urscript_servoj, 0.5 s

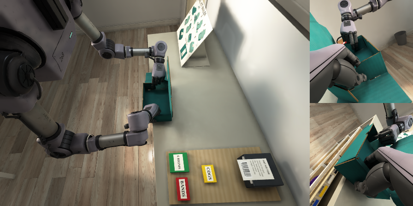R joints -13 7 107 -136 74 85, 355 -107 834, 34 -2 -94, 6 100 0, 17, tips 16 33 123, 22 65 125, 5 64 124, -12 43 55, -28 40 51. L joints 7 11 75 -116 99 87, 364 118 832, -21 -28 -94, 4 95 -30, 0, tips 15 -44 123, 21 -56 126, 5 -44 63, -12 -43 56, -28 -41 51. Torso joints 673. Base. Camera 389 -488 1559, -3 55 -83, 100 -6 -8
servoj([-0.2339, 0.1259, 1.8701, -2.3792, 1.2846, 1.4759]) # right
rq_move(210) # right
set_thumb([0.016, 0.033, 0.123]) # right
set_index([0.022, 0.065, 0.125]) # right
set_middle([0.005, 0.064, 0.124]) # right
set_ring([-0.012, 0.043, 0.055]) # right
set_little([-0.028, 0.040, 0.051]) # right
servoj([0.1272, 0.1892, 1.3010, -2.0274, 1.7200, 1.5216]) # left
rq_move(255) # left
set_thumb([0.015, -0.044, 0.123]) # left
set_index([0.021, -0.056, 0.126]) # left
set_middle([0.005, -0.044, 0.063]) # left
set_ring([-0.012, -0.043, 0.056]) # left
set_little([-0.028, -0.041, 0.051]) # left
set_torso([0.673])
set_base([0.000, 0.000, 0.0000])

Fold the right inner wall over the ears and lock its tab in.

servoj([-0.2327, 0.1286, 1.8664, -2.3767, 1.2827, 1.4751]) # right
rq_move(214) # right
set_thumb([0.015, 0.033, 0.123]) # right
set_index([0.022, 0.063, 0.124]) # right
set_middle([0.005, 0.063, 0.124]) # right
servoj([0.1269, 0.1889, 1.2937, -2.0278, 1.7220, 1.5178]) # left
set_thumb([0.018, -0.064, 0.114]) # left
set_index([0.019, -0.033, 0.115]) # left
